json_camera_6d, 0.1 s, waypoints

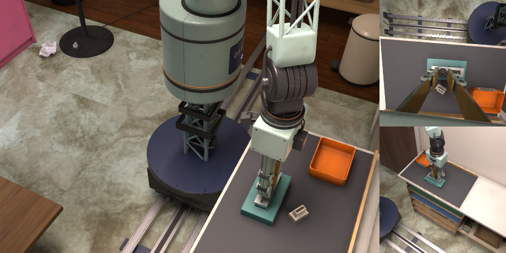R 195 141 1088, 1 70 72, 50 -62 60, 30. Base. Camera 976, -1 -69 -72
{"arm": {"position": [0.195, 0.141, 1.088], "rotation": [-0.865, -0.356, 0.354, 0.502, -0.624, 0.599], "gripper": 0.030}, "base": [0.000, 0.000, 0.000]}

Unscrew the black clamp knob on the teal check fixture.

{"arm": {"position": [0.195, 0.140, 1.088], "rotation": [-0.984, -0.121, 0.128, 0.176, -0.708, 0.684], "gripper": 0.001}, "base": [0.000, -0.001, 0.000]}
